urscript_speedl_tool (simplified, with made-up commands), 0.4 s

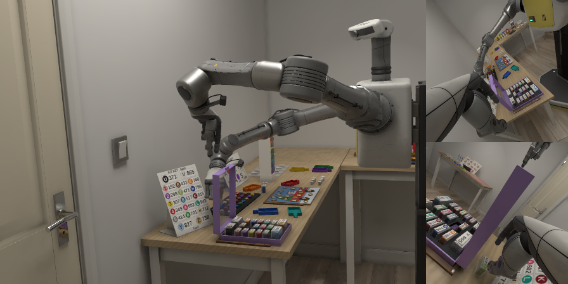R -13 523 1763, -5 97 -24, -25 -24 -94, 23, tips 14 23 134, 17 79 135, 7 47 80, -11 43 71. L -13 261 1473, -1 100 0, -30 0 -96, 24, tips 14 -23 134, 17 -78 135, 7 -47 80, -11 -43 71. Base. Camera 609, -1 16 99, 100 6 0

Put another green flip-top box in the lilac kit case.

right: speedl(in_tool([0.001, -0.015, 0.056, 0.00, 0.01, 0.00]), a=5)
right: rq_move(197)
right: set_thumb([0.000, 0.000, 0.000])
right: set_index([0.000, 0.000, 0.000])
right: set_middle([0.000, 0.000, 0.000])
right: set_ring([0.000, 0.000, 0.000])
left: speedl(in_tool([0.000, 0.000, 0.000, 0.00, 0.00, 0.00]), a=5)
left: rq_move(195)
left: set_thumb([0.000, 0.000, 0.000])
left: set_index([0.000, 0.000, 0.000])
left: set_middle([0.000, 0.000, 0.000])
left: set_ring([0.000, 0.000, 0.000])
set_base([0.000, 0.000, 0.000])
